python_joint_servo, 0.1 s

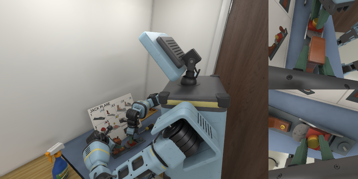R joints 64 29 -82 115 -123 94 73, 327 -86 51, 0 0 -100, 16 -99 0, 27. L joints 51 26 -58 88 -85 75 -74, 377 17 68, -35 -69 -64, -89 45 0, 22. Torso joints 508. Base. Camera 20 701 760, 34 -87 -36, -92 -38 6
right.servo_j([1.111, 0.508, -1.423, 2.011, -2.142, 1.642, 1.281])
right.gripper.move(0.027)
left.servo_j([0.886, 0.453, -1.008, 1.540, -1.488, 1.317, -1.285])
left.gripper.move(0.022)
torso.move(0.508)
base.move(0.000, 0.000, 0.000)

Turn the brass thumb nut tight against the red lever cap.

right.servo_j([1.046, 0.498, -1.353, 2.010, -2.172, 1.689, 1.718])
right.gripper.move(0.024)
left.servo_j([0.889, 0.458, -1.004, 1.542, -1.484, 1.320, -1.286])
left.gripper.move(0.016)
